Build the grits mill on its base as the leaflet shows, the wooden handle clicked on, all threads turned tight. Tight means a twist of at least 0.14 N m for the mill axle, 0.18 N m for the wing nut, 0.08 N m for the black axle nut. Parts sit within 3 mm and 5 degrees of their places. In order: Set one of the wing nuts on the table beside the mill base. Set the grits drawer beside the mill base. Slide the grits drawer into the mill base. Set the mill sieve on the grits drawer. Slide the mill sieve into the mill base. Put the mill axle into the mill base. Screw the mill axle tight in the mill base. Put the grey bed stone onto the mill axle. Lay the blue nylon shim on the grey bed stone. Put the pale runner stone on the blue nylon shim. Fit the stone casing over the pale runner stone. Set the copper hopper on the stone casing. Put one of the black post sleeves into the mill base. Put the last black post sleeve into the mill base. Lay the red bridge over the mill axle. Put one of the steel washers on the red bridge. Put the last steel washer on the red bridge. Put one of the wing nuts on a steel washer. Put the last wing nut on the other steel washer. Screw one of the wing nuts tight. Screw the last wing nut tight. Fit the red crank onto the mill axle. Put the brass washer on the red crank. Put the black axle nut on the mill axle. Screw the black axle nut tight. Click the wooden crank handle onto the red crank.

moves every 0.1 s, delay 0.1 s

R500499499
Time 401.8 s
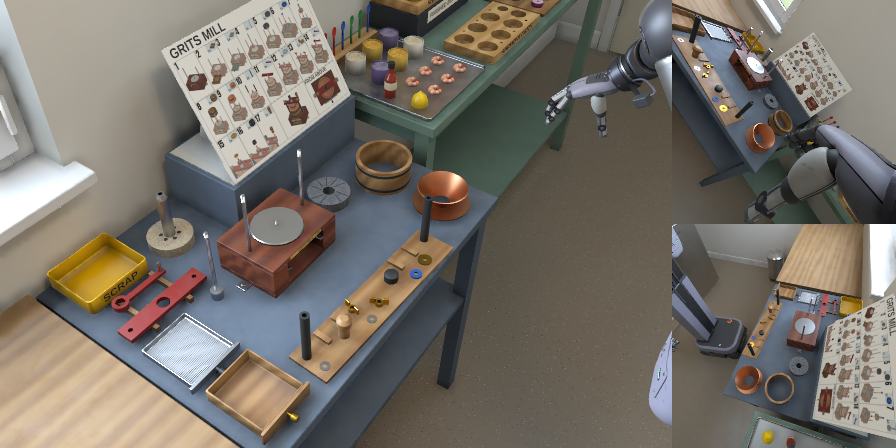C543 R607680510500600500412500547081t513490603i518589604m503590605r489590602e602597445

hold
Ri501500500r500491501
Rm501500500r500464495
Ri502500500m502500500r502446473
Rr502456456
Rr502479460
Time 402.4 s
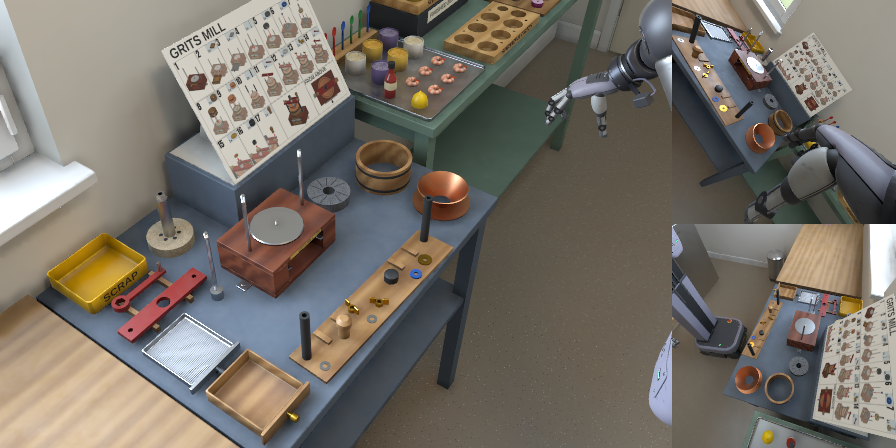C543 R607680510500600500412500547081t513490603i519589604m504590605r489554597e602597445

hold
hold
Rr500500497
B503501500
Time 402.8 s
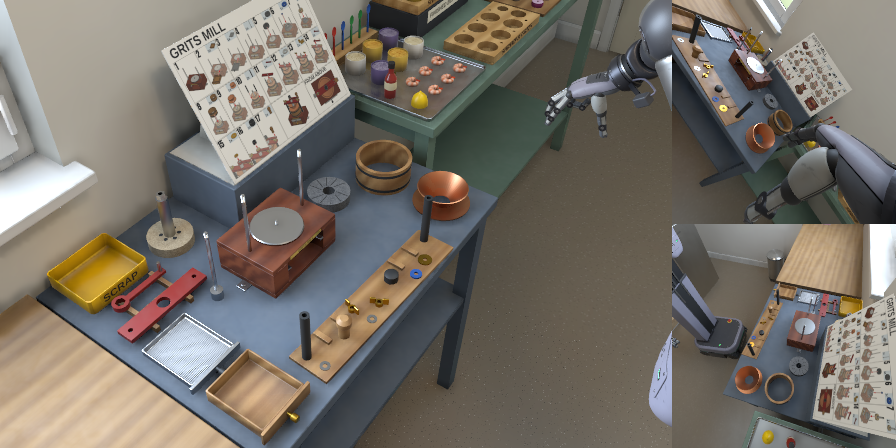C543 R607680510500600500412500547081t513489603i520589604m505590605r491533557e602597445

B511504501
B523509501
B535514501
B545518502
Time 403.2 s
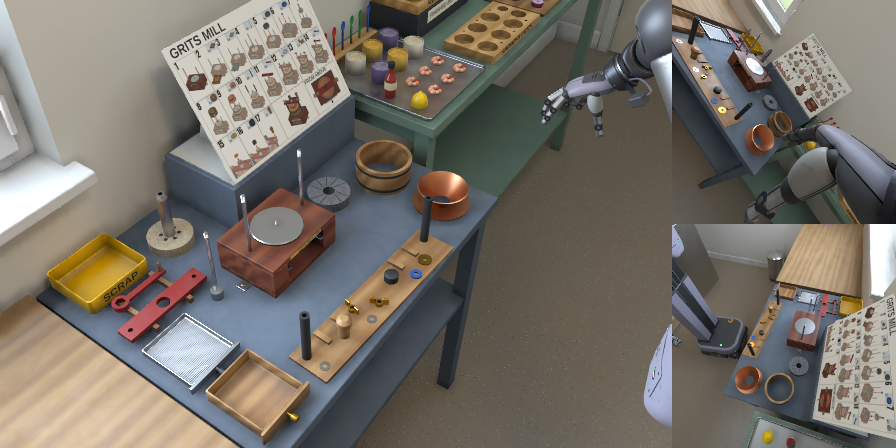C543 R604680510499600500412499547081t513489603i520589604m505590605r491533556e598597445

B553520503
B559522503
B563524503
B565525503
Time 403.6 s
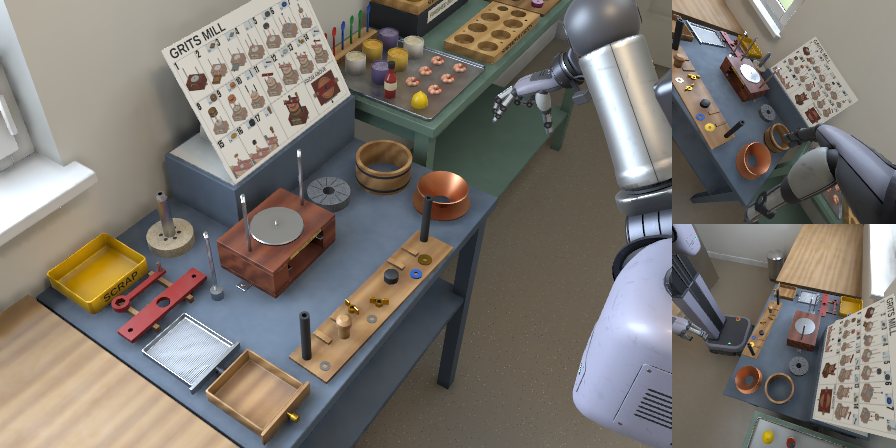C543 R580680513500600500411500546081t513489603i520589604m505590605r491533556e575597447

B564525503
B560523503
B554521503
B547518502
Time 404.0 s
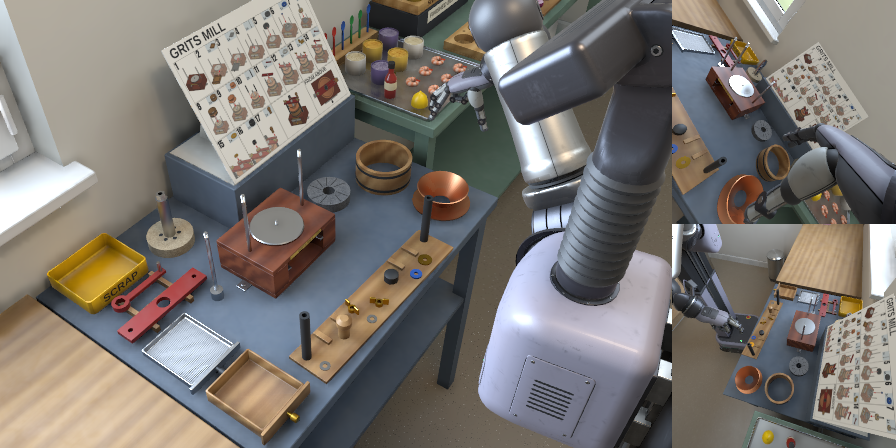C543 R550680515500600500411500545081t513489603i520589604m505590605r491533556e547597450

B538515501
B527510501
B516506501
hold
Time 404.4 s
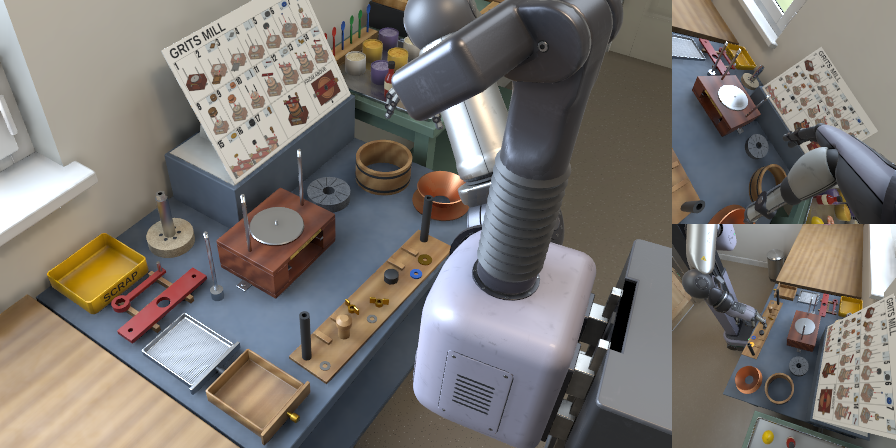C543 R531680517500600500411500545081t513489603i520589604m505590605r491533556e529597452

hold
hold
hold
hold
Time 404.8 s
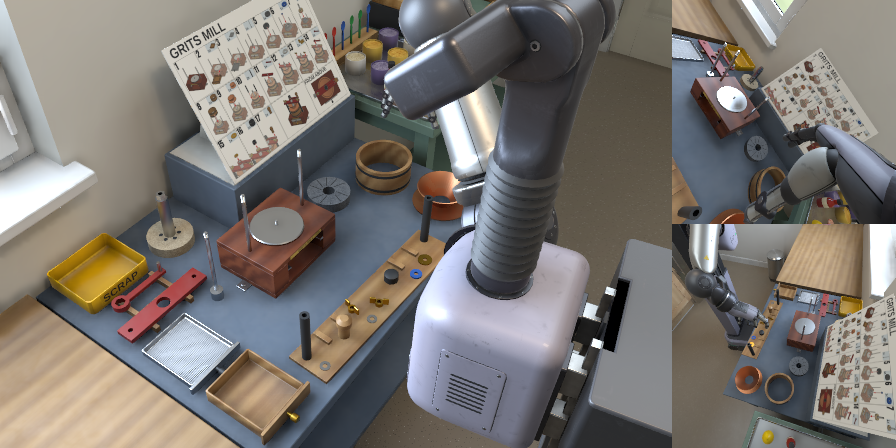C543 R531680517499600500411499545081t513489603i520589604m505590605r491533556e527597452

R496503495500498500500t500503501i500495501m500497500
R496508491500495500500t500511501i500486501m500488500
R493516484500491500500t500511501i500486501m500488500
R490523479500487500500t500513500i500489500m500488500
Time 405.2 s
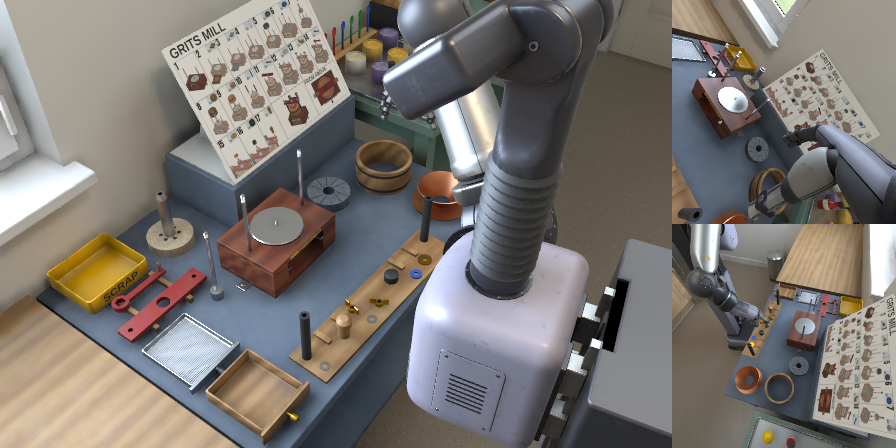C543 R530681516500600500410500543079t513493604i520583606m505586605r491533556e527597452

R485531471500483500500t500510500i500489500m500488500
R482538465500479500500t500512500i500489500m500488500
R478546458500475500500t500514500i500489500m500488500
R476552453500471500500t500512500i500495500m500489500
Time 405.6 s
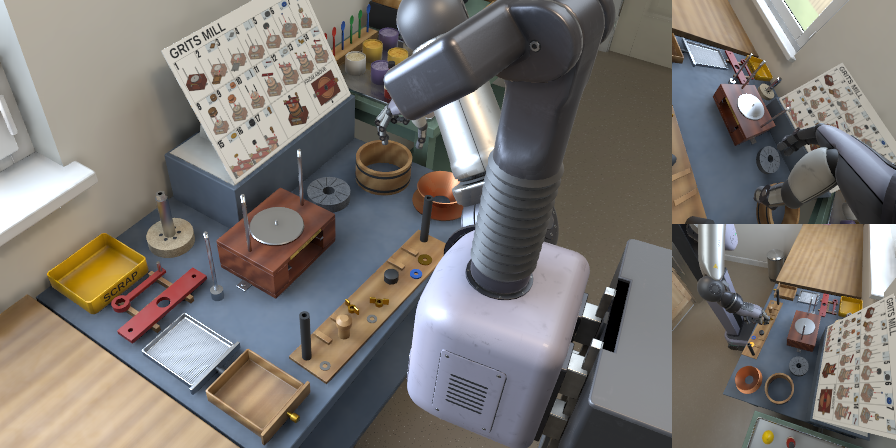C543 R526689509500600500404500528048t513508605i520567606m505570605r491533556e527599453

R474556449500468500500i500494500m500495500e495519515
R473559447500467500500t500503500m500496500e493523517
R472559446500467500500t500503499i500496499m500497499e490527517
R472560445500467500500t501516496i499491498m500490497r500501498
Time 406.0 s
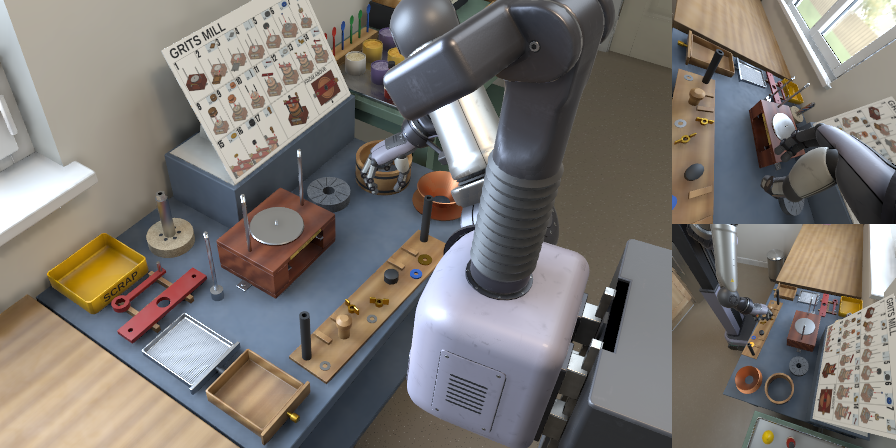C543 R518707494500600500400500496029t513519605i520559606m505560605r491533556e525604457

R472558446500467500500t500501500i500501500m500499500r500501500
R473557448500468500500i500502501
R476552452500471501500r500500501
R479547457500474501500
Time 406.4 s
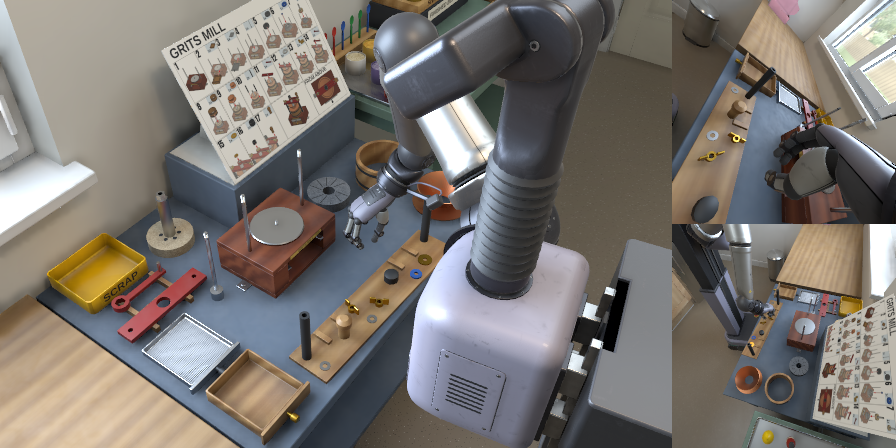C543 R510726478501600500408501461021t513524604i520557605m505557605r491534555e519614462

R483539465500479501500m500501500
R486533472500483500500t500499500
R491528481500489500500
R495523489
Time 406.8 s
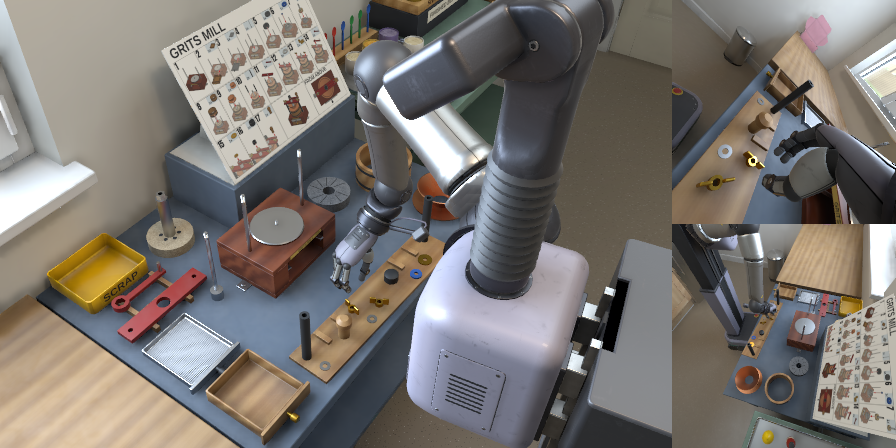C543 R504740466500600500421500439025t513521604i520558606m505558605r491534555e513625463

R498515495
R499508498500499500500
hold
hold
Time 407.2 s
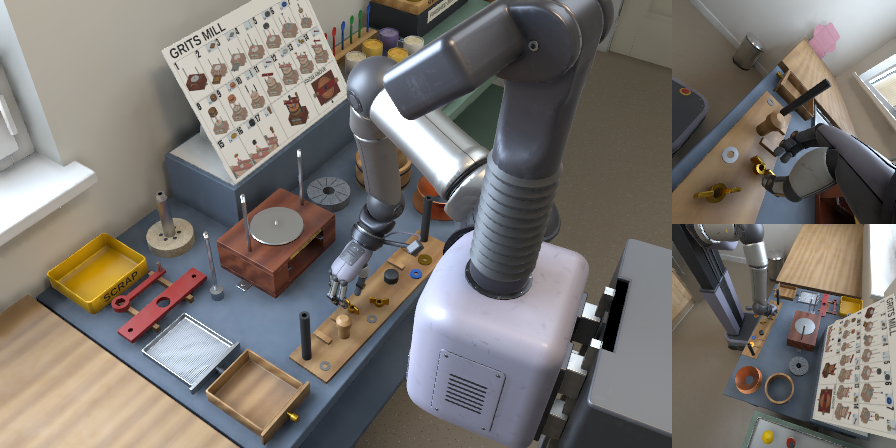C543 R502746463500600500424500435026t513520604i520558606m505559605r491534555e511630464

R500499499
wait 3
R501498498
hold
hold
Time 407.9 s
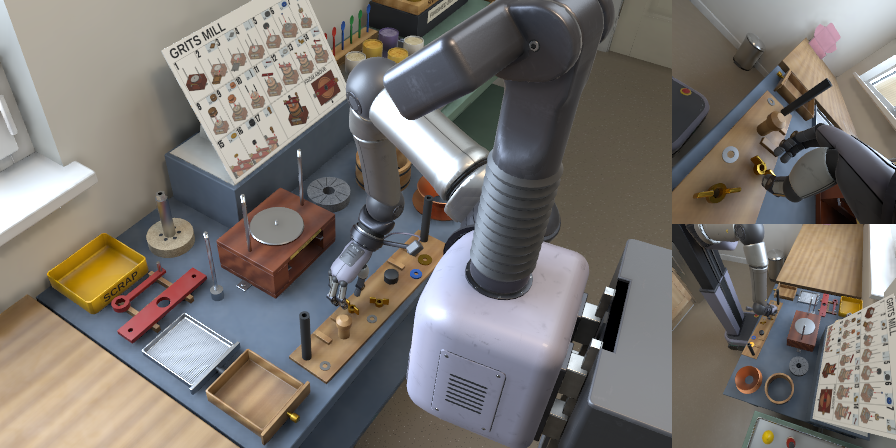C543 R502746463500600500424500435026t513520604i520558606m505559605r491534555e511631464

hold
hold
R501506498
R502513497500501500500e504512506
R502518496
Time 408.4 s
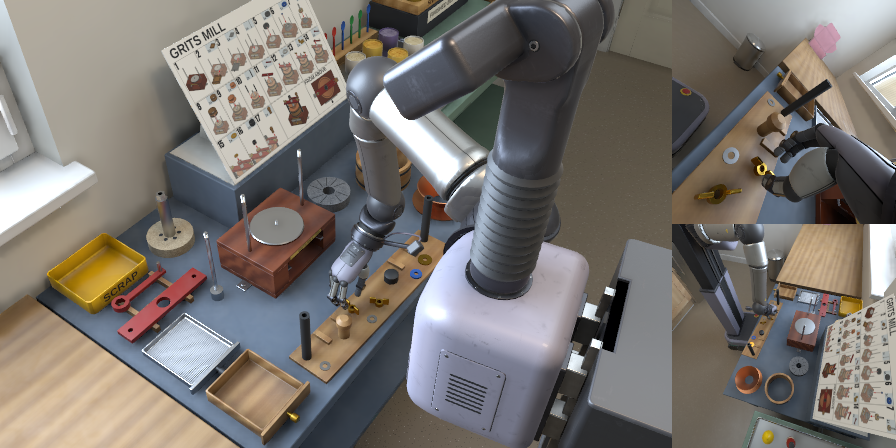C543 R502746463500600500424500435026t513520604i520558606m505559605r491534555e511631464

R502519497
R501513498
hold
hold
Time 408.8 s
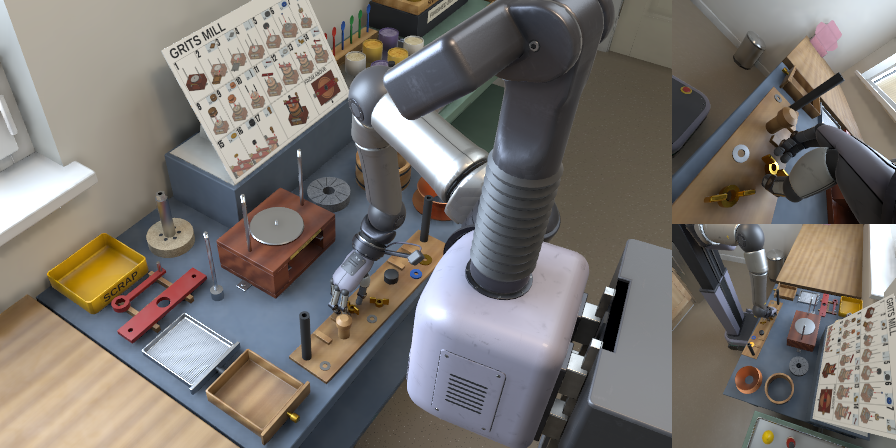C543 R503752462500600500424500435026t513520604i520558606m505559605r491534555e512636465

Rt500504500i500494500m500496500
Rt500505500m500495500
Rt500505500i500493499m500495500
Rt500504500i500492499m500495500
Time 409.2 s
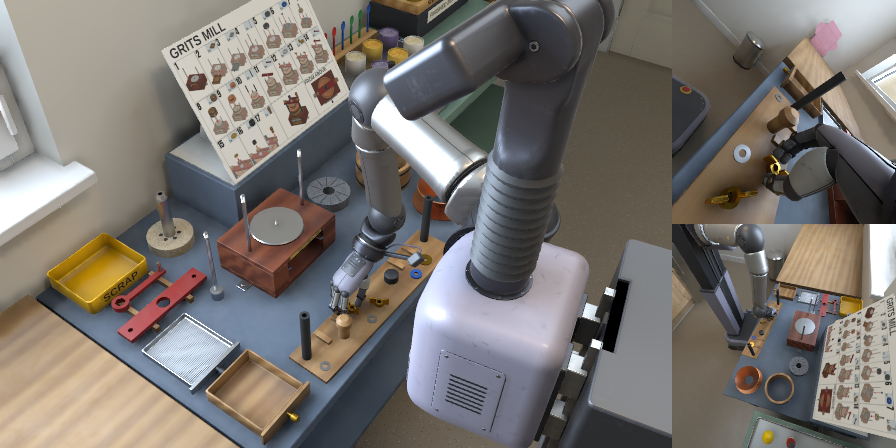C543 R503752462500600500424500435020t513523604i520555606m505556605r491534555e512636466

Rt500504500m500495500
Rt500504500i500495500m500495500
Rt500499500i500501500m500495500
Rt500502500i500499500m500499500
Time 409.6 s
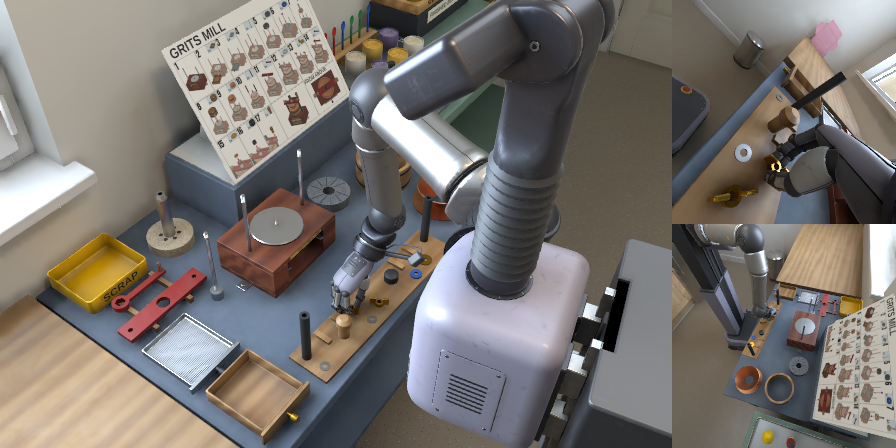C543 R503752462500600500424500435011t513526605i520549606m505550605r491534555e512636466

Rt501506498i500497499m500498499
Rt501512497i499495498m500497498r500500498
Rt501513496i499494498m500495497
R499495499r500500498
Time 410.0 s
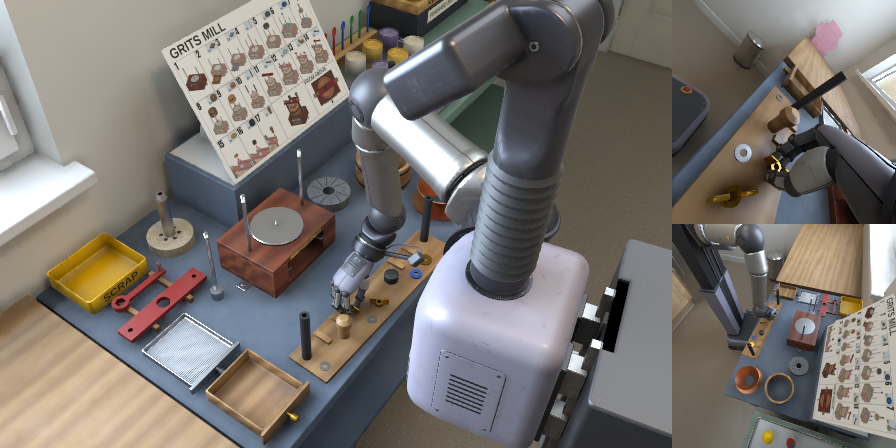C543 R503752462500600500424500435010t513527604i520548605m505549605r491534555e512636466

R499489499r500500498
R499484499r500500498
R500483499m499494498r500500498
R500487499
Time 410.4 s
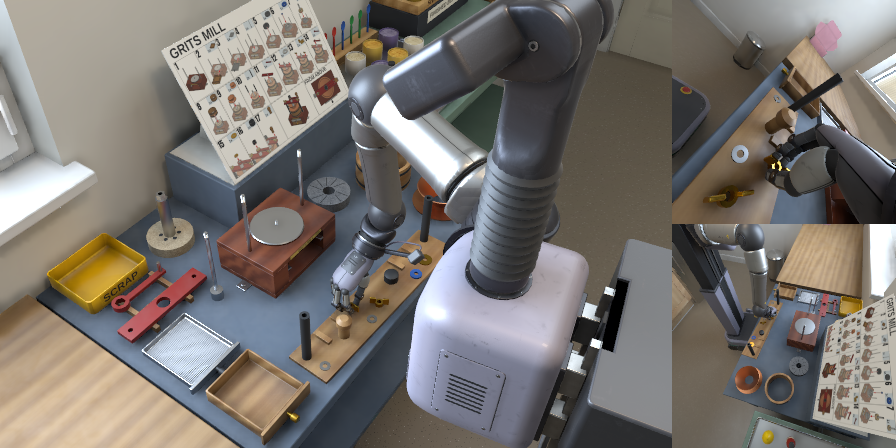C543 R503750462500600500424500435008t513528604i520548605m506550605r491534552e512634465

Rr500500498
hold
hold
Rr500501498
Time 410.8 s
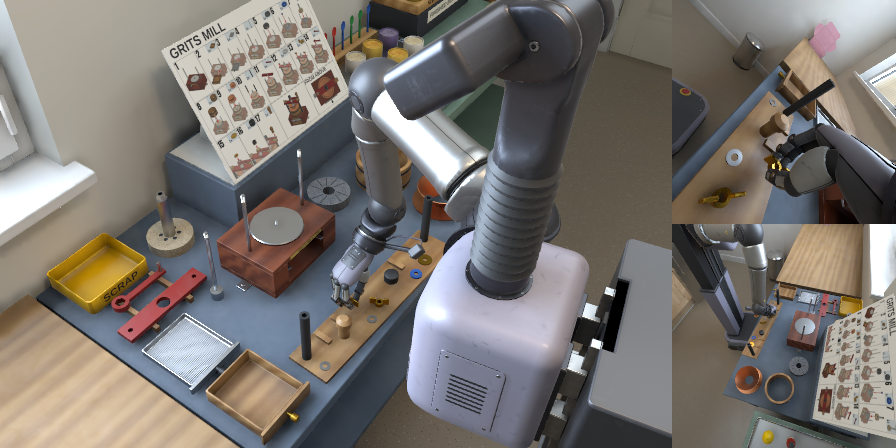C543 R503747462500600500424500435008t513528604i520548605m505549605r491534550e512631464

hold
R499496499
R497490499r500501498
R489487498500502500500
R479489497500503500500
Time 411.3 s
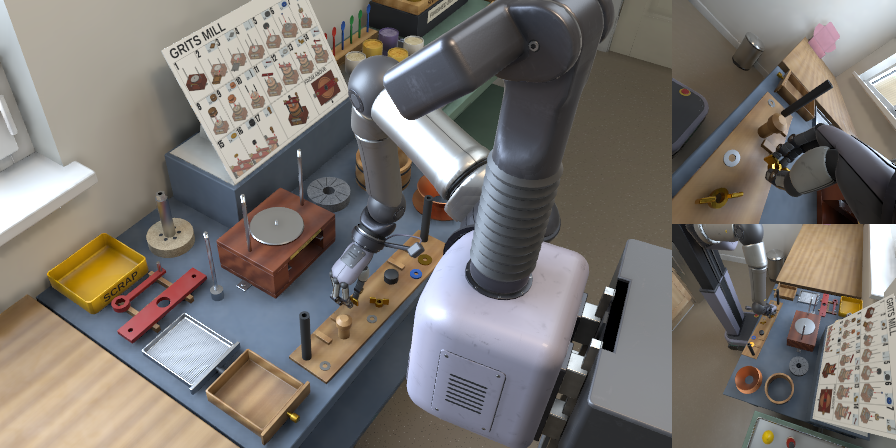C543 R502745462500600500424500435008t513528604i520548605m505549605r491536548e512630464

R466495494500507500500
R455501492500510500500
R447504489500514500500
R442505486499516500500e487505491
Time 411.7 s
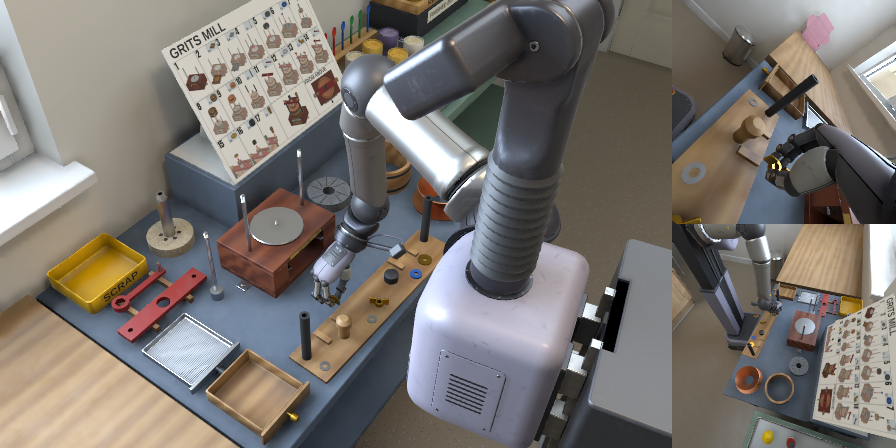C543 R492744461500600500419500441008t513528604i520548605m505549605r491536547e509628461

R443505484499516500500e487505490
R449504484499514501500
R459504487500511501500
R470505490500508501500
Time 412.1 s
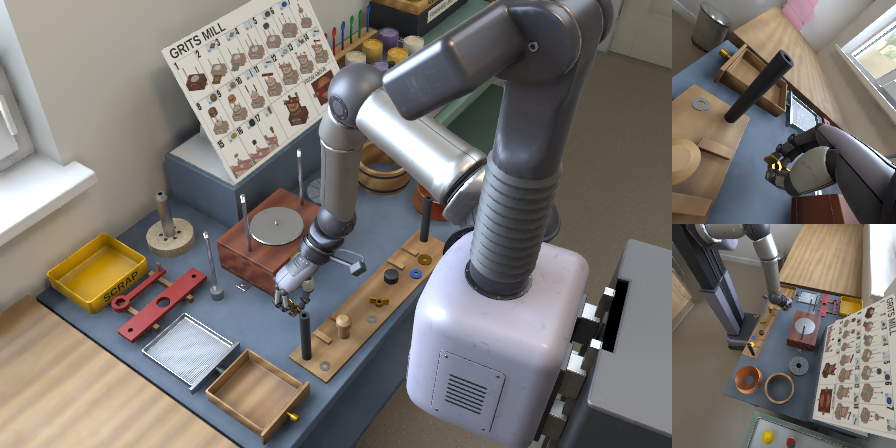C543 R475746456501600499411500455008t513528604i520548605m505549605r491536547e505630458

R481510494
R490516496
R496519498
R499517499
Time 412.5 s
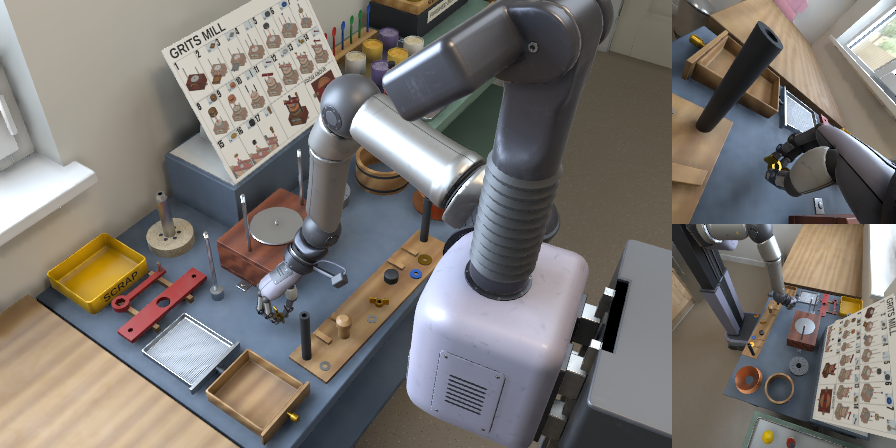C543 R469749455500600499408499460008t513528604i520548605m505549605r491536547e502633456

R500512499t500505499i499497499m500497499
R500507499t501500500i500499500m500499500
Rt500499500i500502500m500502500
R500500499t500498500i500503500m500503500
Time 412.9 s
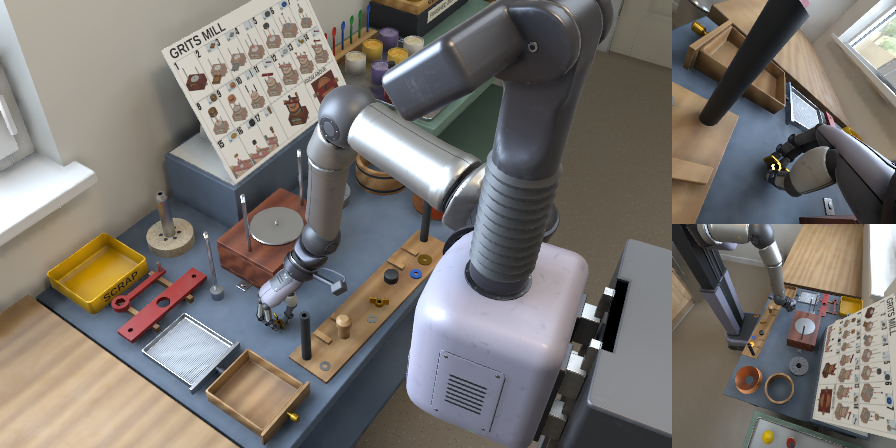C543 R468754455500600499408499460010t513526605i520548606m505550606r491536547e501638456

Rt500497500i500504500m500504500
Rt500493500i500509500m500508500r500499502
Rt500495500r500498505
Rr500498506
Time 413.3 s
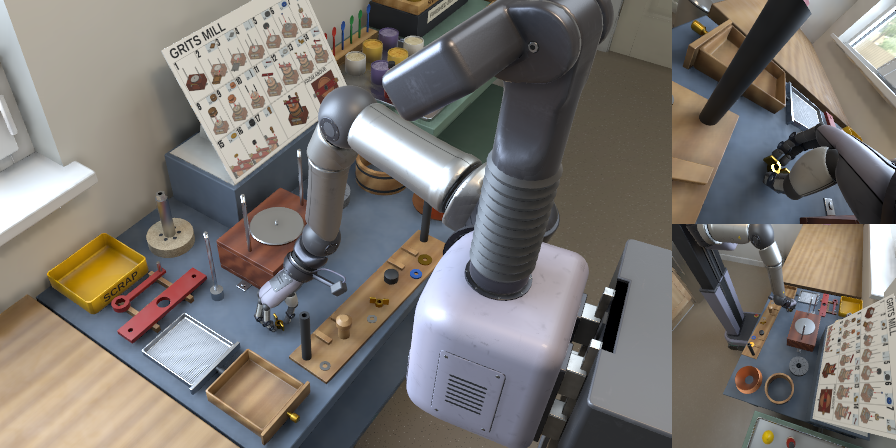C543 R468754455500600499408499460021t513522605i520555605m505556606r491535548e501638456

Rr500499505
Rr500500504
hold
hold
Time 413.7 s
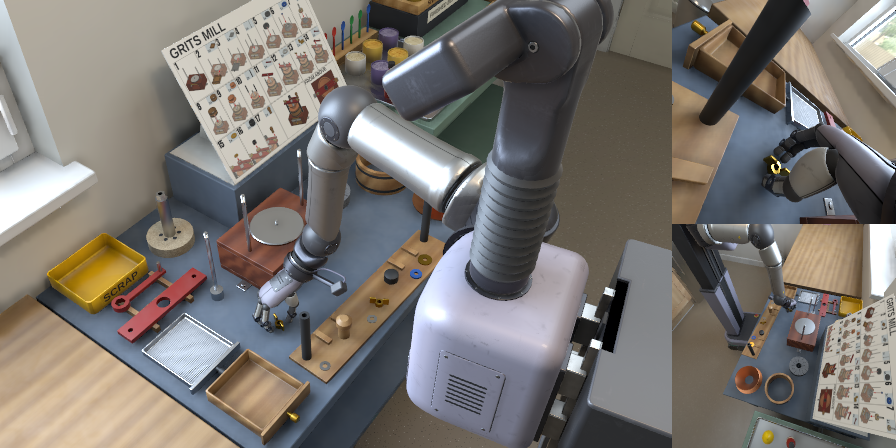C543 R468754455500600499408499460026t513520605i520558605m505559606r491534554e501638456

R500491499m501500500r500500501
R500483498
R499477495500502501500
R497475490499505503500
R494475482497510507500
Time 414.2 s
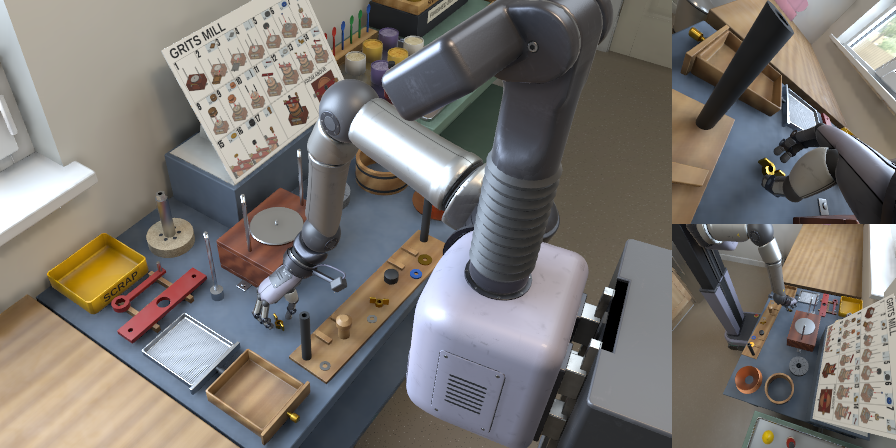C543 R468750454500600499408499460026t513520605i520558605m506559606r491534555e501634456

R490475474496515511500
R487472465496520515500
R485470459496524517500
R486471457497525518500
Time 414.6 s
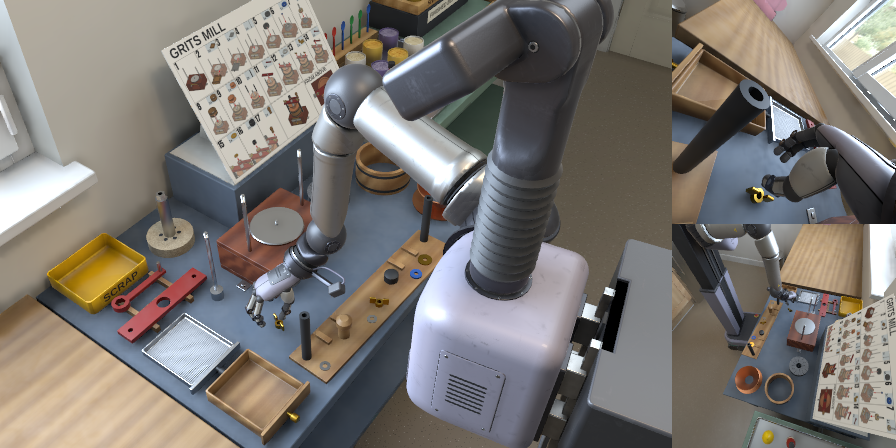C543 R465742448489599496404488474026t513520605i520558605m506559606r491534555e503629456

R490475459499526516500
R500487461500527513500
R512498461501529508500
R523508457500531501500
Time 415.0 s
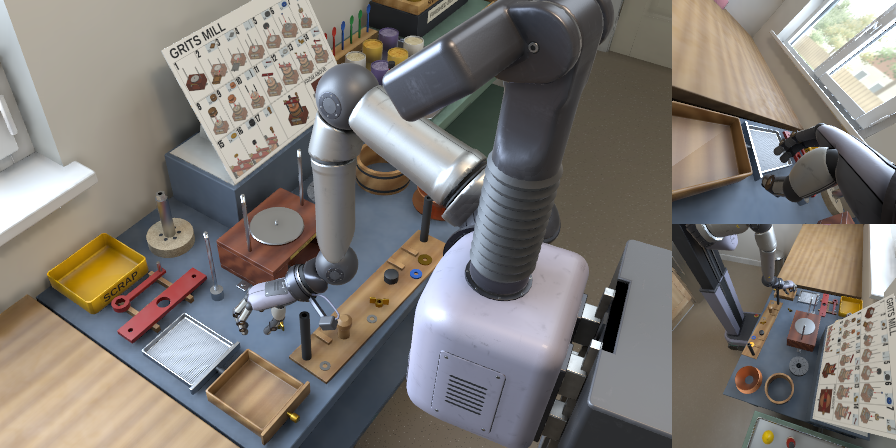C543 R461734435471596499404471500026t513520605i520558605m506559606r491534555e500627451

R530512453499533494500
R532513453498533491500
R530513455497531490500
R527512462497526491500
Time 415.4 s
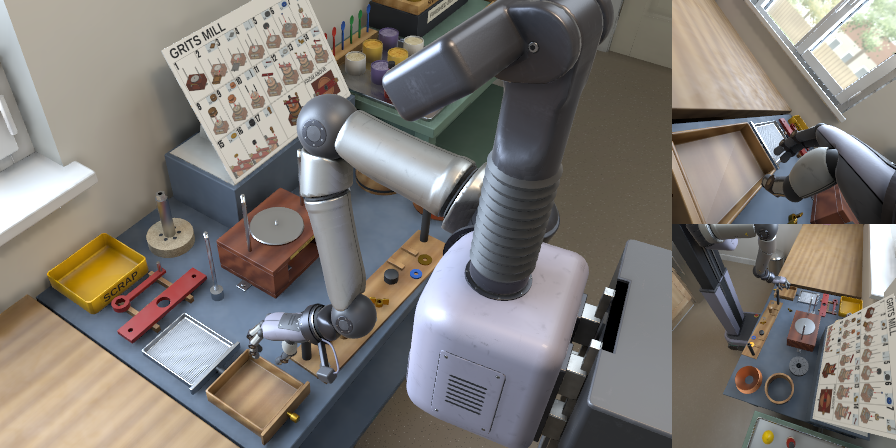C543 R468737421473596508410472533026t513520605i520558605m506559606r491534555e493637446

R521511470497521492500
R514513480498514495500
R508516488498509497500
R504513494
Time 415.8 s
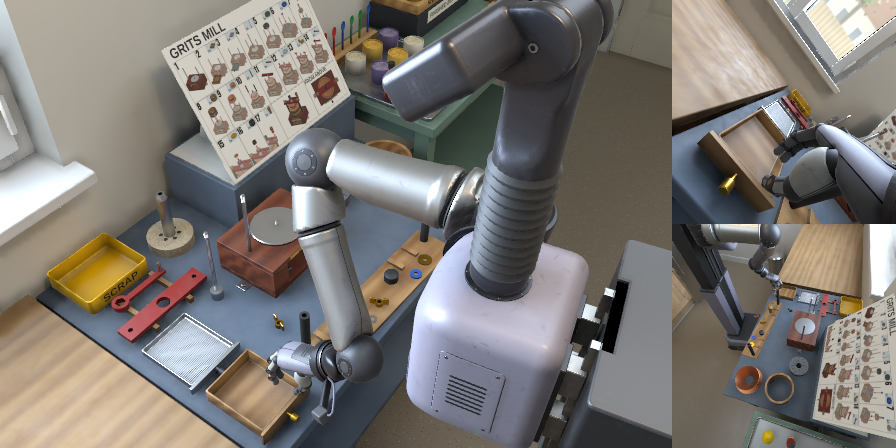C543 R476741411484598511419481555026t513520605i520558605m506559606r491534555e489647441

hold
hold
hold
hold
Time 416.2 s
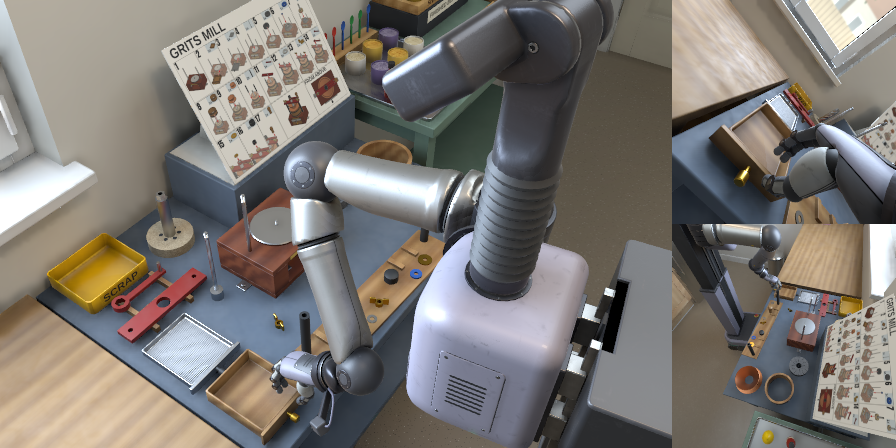C543 R477744409486598510421483559026t513520605i520558605m506559606r491534555e489651440

hold
R501505500
R502510500501499500500
R503515500
R502516500
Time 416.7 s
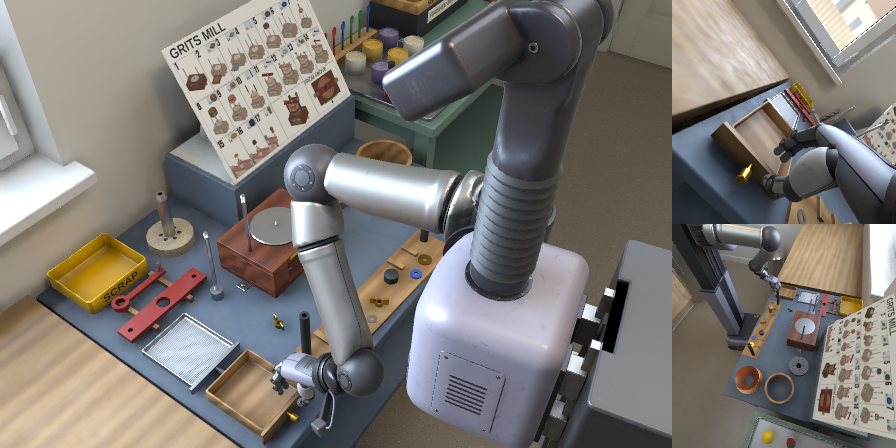C543 R477746410486598510421482558026t513520605i520558605m506559606r491534555e489652440

R502516500
R501514500
R501510499
hold
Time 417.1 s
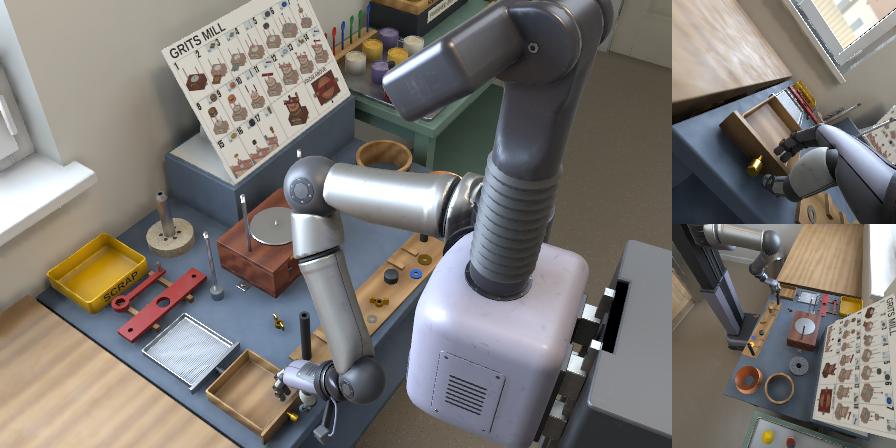C543 R478751410486598511420482558026t513520605i520558605m506559606r491534555e488656438

hold
Rt500504500i500495500m500495500
Rt500505500m500494500
Rt500505500i500494500m500494500
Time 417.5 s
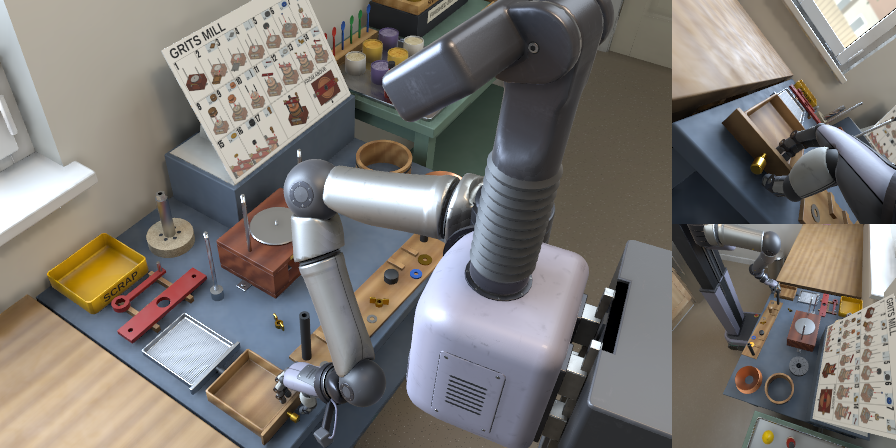C543 R478752410486598511420482558023t513521605i520556606m506557606r491534555e488657438

Rt500505500i500494500m500494500
Rt500504500i500494500m500494500
Rt500504500i500494500m500494500
Rt500505500i499494500m500493500
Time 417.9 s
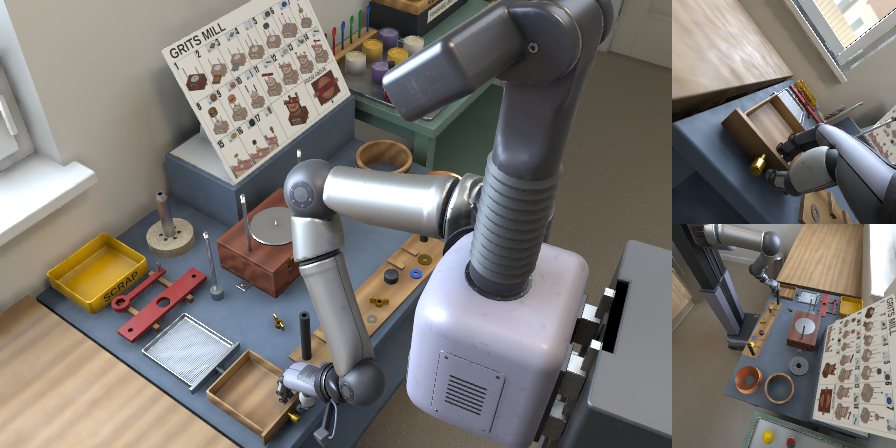C543 R478752410486598511420482558010t513527605i520550606m506550606r491534555e488657438

Rt500501500i499495500m500493499
Rt502518493i498491496m499491495r500500499
R500500500t505535481i496483491m498484489r500500497
Rt508545467i495478486m497479484
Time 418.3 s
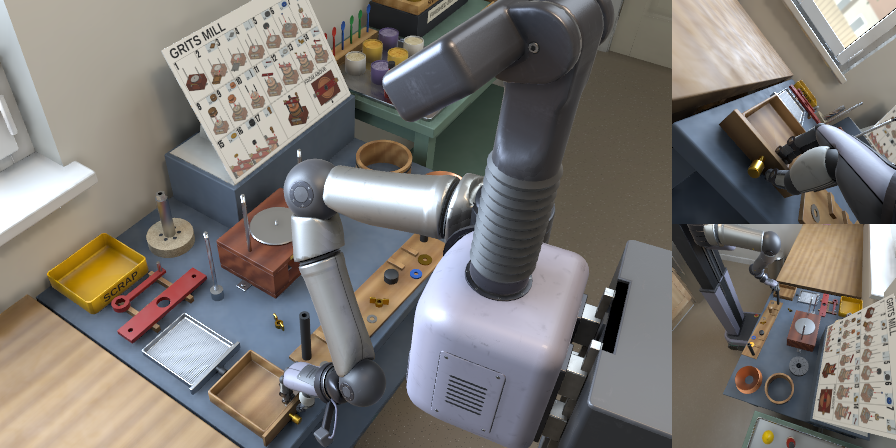C543 R478752410486598511420482558005t513528605i520546606m506546606r491534555e488657438

Rt507543469
R500498499t507543469i494476486m498477484r500500498
R500494499t507542470i494475486r500500498
R500489499r500500498
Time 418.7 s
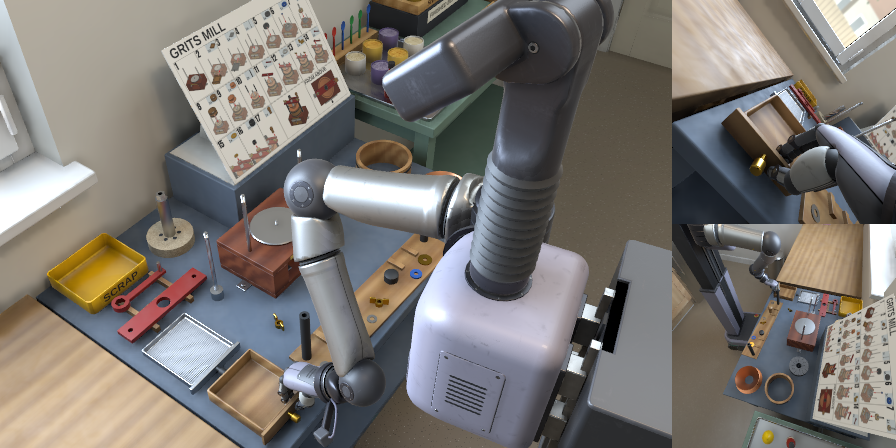C543 R478752410486598511420482558003t513531604i520547605m505546606r491534552e488657438

R500483500
R500479500r500501498
R500479499
R500481499500500500500
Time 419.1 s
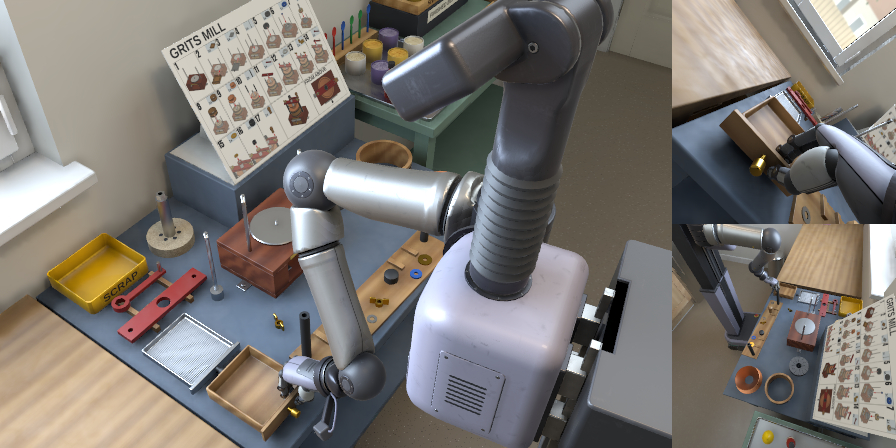C543 R478747410486598511420482558003t513531604i520547606m505546606r491535550e488653439

R500487499r500501498
hold
hold
hold
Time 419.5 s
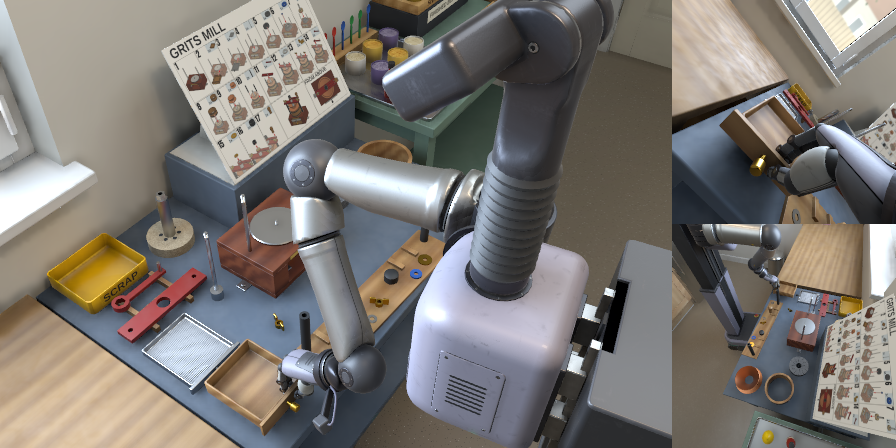C543 R478743410486598511420483558003t513531604i520547606m505546606r491536548e489649440

hold
R498491502
R496484505500501500500
R488479515499502500500
R480478526498504500500
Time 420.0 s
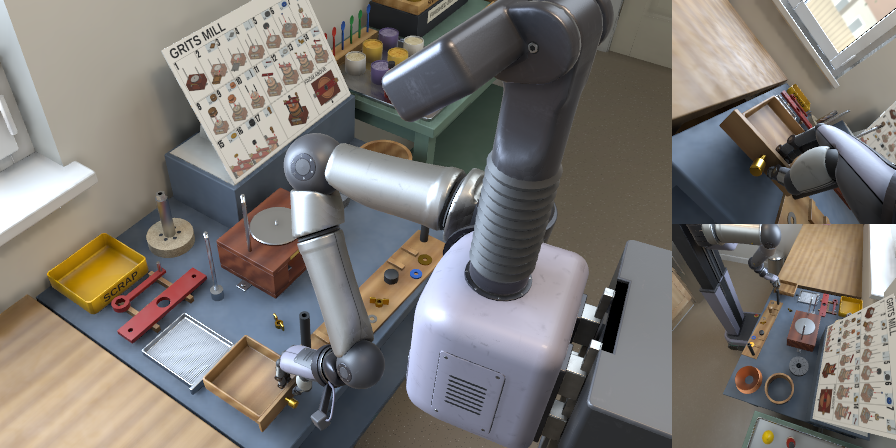C543 R477740411486598511421483558003t513531604i520547606m505546606r491536547e489647441

R470477539498506500500
R463475549498507499500
R462473556497507499500
R467473560497507500500e537463532
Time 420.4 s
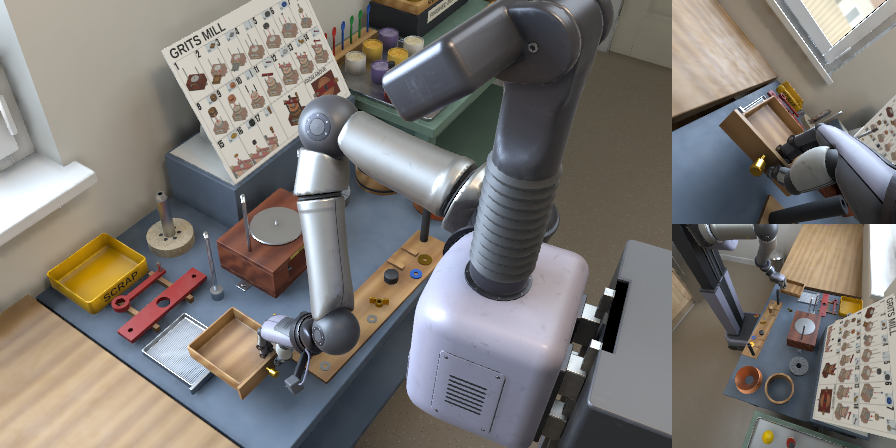C543 R468734423488599509424485563003t513531604i520547606m505546606r491536547e494636448

R482475564497506500500e542469533
R500478565498505500500e547474534
R523484563
R541489557501501500500
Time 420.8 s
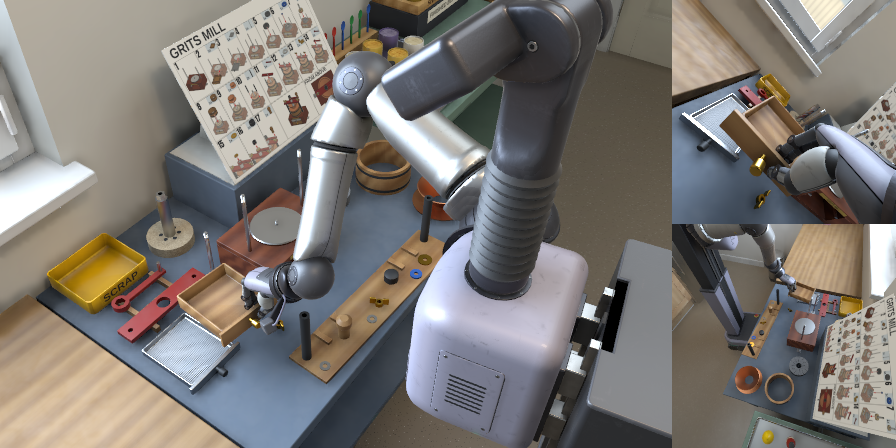C543 R463726443489599506428488569003t513531604i520547606m505546606r491536547e506625458

R554494550501499501500
R561497544502498501500
R564499541
R565499539502498500500e571494517
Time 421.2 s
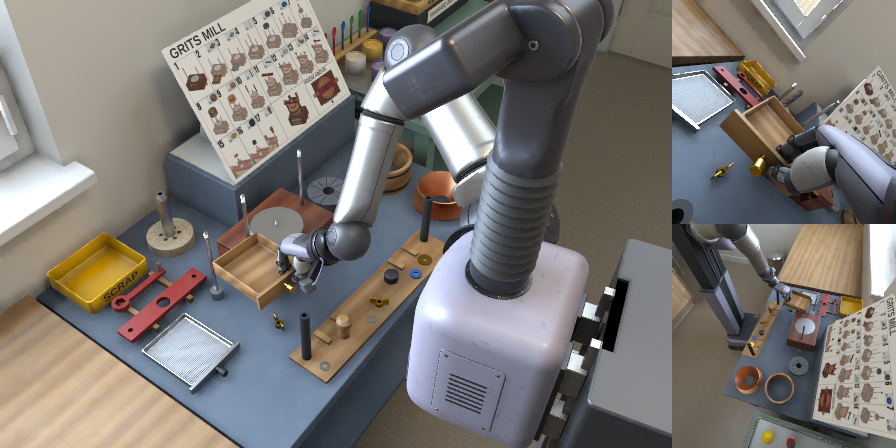C543 R479724459488599507428486568003t513531604i520547606m505546606r491536547e525621468

R565500538501497500500
R565500537501497500500
R565501537501497500500
R565501537501497499500e540485492
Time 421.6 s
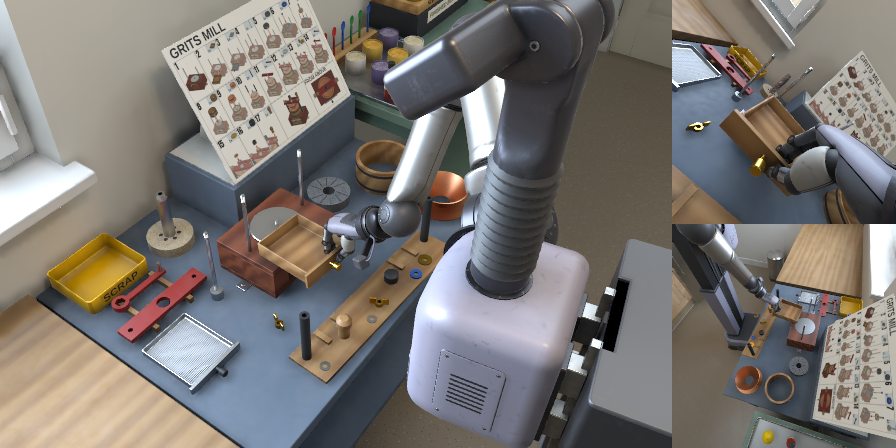C543 R499724472487599508426485566003t513531604i520547606m505546606r491536547e547618472

R560503533501498499500e522486492
R553506526e506491495
R537511513500502499500e499502501
R519517499499504499500
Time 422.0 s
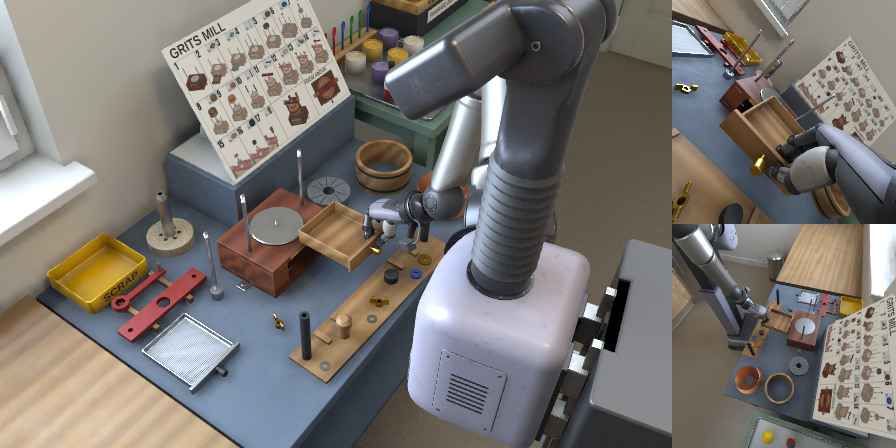C543 R517726482487599508425485564003t513531604i520547606m505546606r491536547e557614470

R498523483497507499500
R484527472497509499500
R477530467497509499500
R477530468497508499500
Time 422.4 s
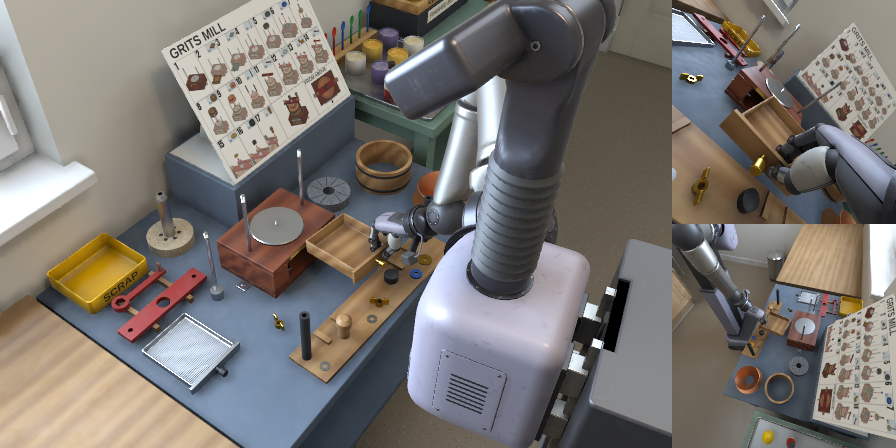C543 R517733478488599506429487570003t513531604i520547606m505546606r491536547e556620473

R483528477498506500500
R490524487
R496516494
hold
